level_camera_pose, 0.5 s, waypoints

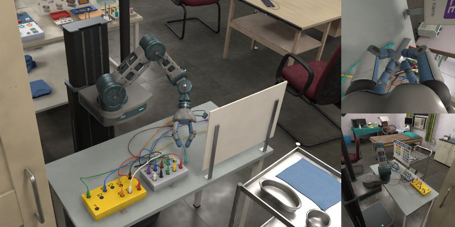R 117 1214 1406, -1 64 -77, -72 -54 -44, 29, tips 0 -24 157, 24 0 157, 0 24 157, -24 0 158. Base. Camera 1289, 3 60 80, 100 -5 0
R529804601499564423428446456029t500500500i500500500m500500500r500500500 B500500500

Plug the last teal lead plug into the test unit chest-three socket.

R532812592498564424428445456029t500500501i501500500r501500500
